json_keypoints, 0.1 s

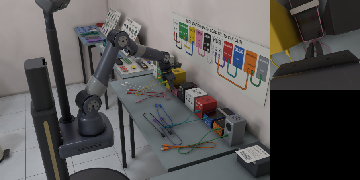R 611 128 860, 29 0 -96, 2 -100 0, 11. Base. Camera -89 -1303 1638, 27 85 -45, 95 -32 -4
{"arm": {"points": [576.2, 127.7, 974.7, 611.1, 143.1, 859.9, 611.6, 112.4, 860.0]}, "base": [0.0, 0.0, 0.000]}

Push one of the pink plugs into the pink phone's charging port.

{"arm": {"points": [575.0, 127.8, 974.8, 609.7, 150.8, 859.9, 610.4, 105.0, 860.1]}}
